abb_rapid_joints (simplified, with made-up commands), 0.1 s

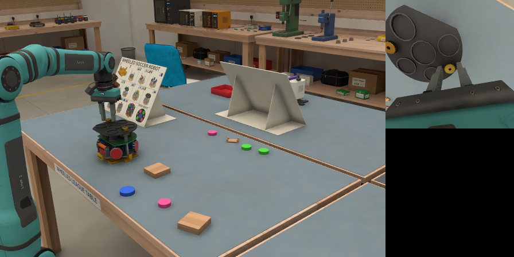R joints -37 -3 105 -1 78 -1, 513 337 143, 1 0 -100, -62 79 -1, 33. Base. Camera -100 -1189 670, 52 78 -34, 82 -57 -4
MoveAbsJ [-37.0,-3.0,104.8,-0.6,77.8,-1.1], v10, fine, tool0;
g_MoveTo 33.4;
Set_base [0.0,0.0,0.0];

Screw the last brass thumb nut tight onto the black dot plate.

MoveAbsJ [-36.8,-3.1,104.9,-0.3,77.5,-36.5], v20, fine, tool0;
Set_base [0.0,-0.1,0.0];
